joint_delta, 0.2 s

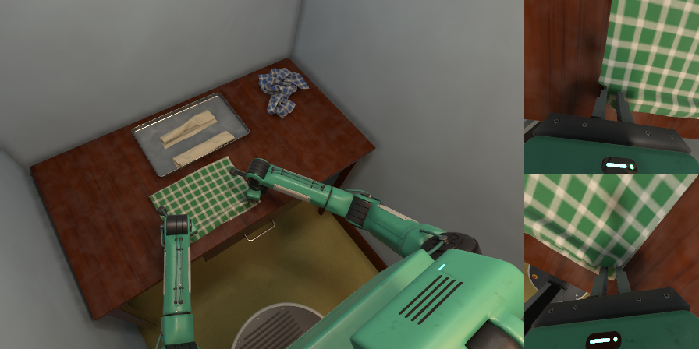R joints 34 19 -45 73 35 -88 -11, 615 -175 819, 0 0 -100, 69 -72 0, 17. L joints 26 11 -33 77 19 -86 28, 619 143 819, 14 -1 -99, -2 -100 0, 18. Torso joints 809. Base. Camera 204 204 1996, 35 -35 -87, -58 -81 9

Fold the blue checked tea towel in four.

R499504502508502494501500 L499503502508501494500500 B500500500
